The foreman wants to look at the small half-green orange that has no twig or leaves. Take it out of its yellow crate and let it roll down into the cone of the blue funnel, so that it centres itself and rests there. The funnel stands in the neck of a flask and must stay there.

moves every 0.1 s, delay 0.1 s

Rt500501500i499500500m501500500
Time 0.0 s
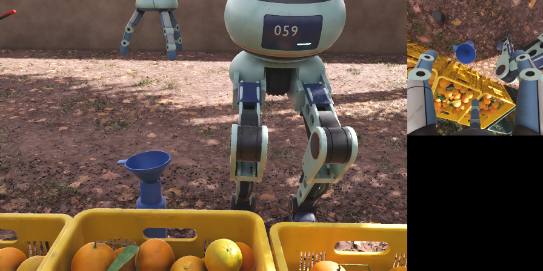C521 R474532470500600500600500497142t500418647i571541647m429541647e497385461

R502502496t500512500i490494500m510494500
R504505489500499500500
R508510479499497500500t500510499i491495499m509495499
R512514468498496500500t500507499i491495499m509495499
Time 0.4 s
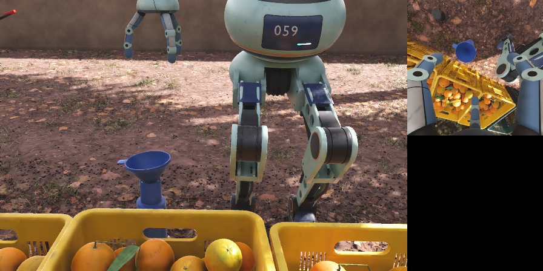C521 R476533467500600500600500498125t500429647i561535647m439535647e497386459

R515517460498495500500t500506500i490495500m510495500
R517519457498493500500t500505500i490494500m510494500
R517520455497492499500t500506500i489494500m511494500
R517520454497492499500t500507500i490494500m510494500
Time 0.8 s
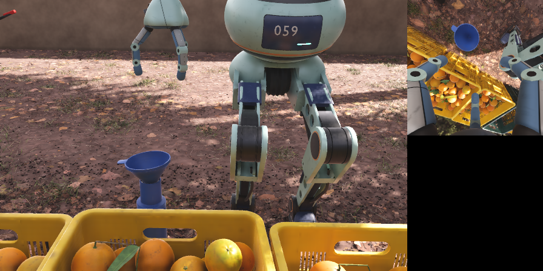C521 R482541450500600497600500507103t500437647i550529647m450529647e500392448

R517520455497492500500t500508500i490494500m510494500
R517519456497492500500t500509500i496497500m504497500
R516519456496492499500t500509500i496497500m504497500
R516519456496491499500t500509500
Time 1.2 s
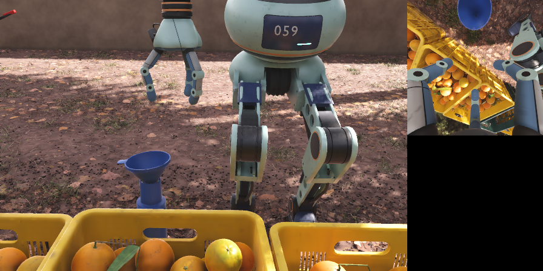C521 R490550430502600494598499519081t500447646i540523647m460523647e506401436

R516519455497491500500t500501500i498499500m502499500
R516519455497491500500t500510499i485492497m515492497
R516520456496491500500t500504500i499500500m501500500
R516520456496492499500t500514498i486492497m514492497
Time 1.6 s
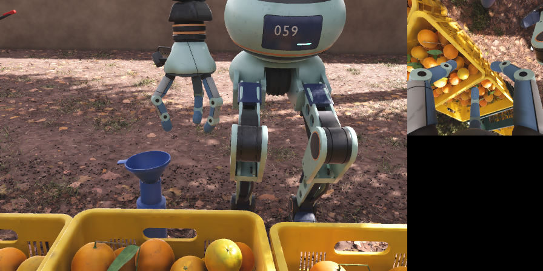C521 R498559411503599490595500532063t500456646i532519646m468519646e512410427

R516522455497492499500t500499500i506504501m494504501
R516524456497492500500
R515526459497493500500t500494501
R514530461497493500500
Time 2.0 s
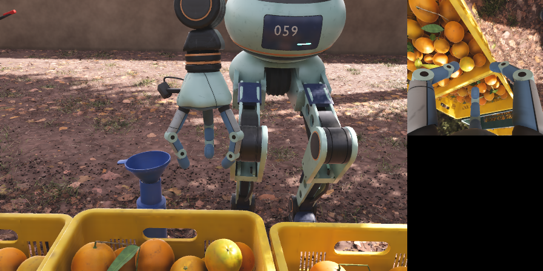C521 R505569392505599486590501543066t500458646i535521646m465521646e518421419

R511532467497494500500
R508530476498496500500i501500500m499500500
R504525485498497500500
R501518492
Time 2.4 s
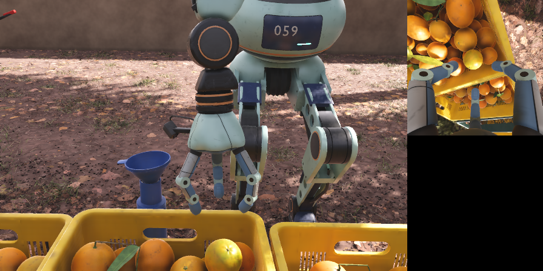C521 R510582380507599484586502550071t500457646i537522646m463522646e522437415

R500510497
R500504499
hold
hold
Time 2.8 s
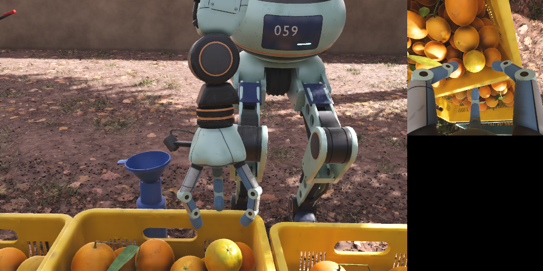C521 R510586379507598483586503551071t500457646i537522646m463522646e522442414

R500501500
R501507498
R502515496500499500500
R502523494
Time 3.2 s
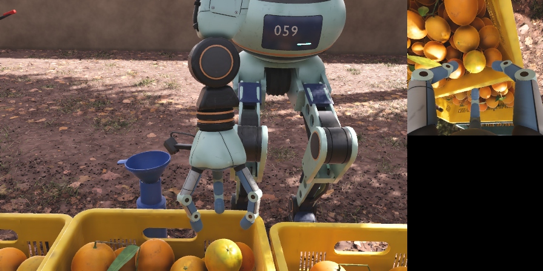C521 R510588378507598483586502551071t500457646i537522646m463522646e522443414

R502526493
R502526494
R502522495
R501515496
